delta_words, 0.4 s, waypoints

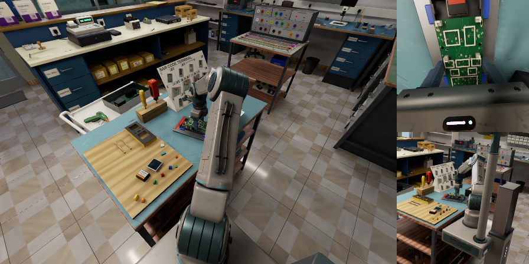R 4 647 721, 0 100 1, 41 -1 91, 71. Base. Camera 704, 0 70 71, 100 0 0

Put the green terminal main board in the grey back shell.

R left 1 down 5 tipnear 1 close 10 B500500500
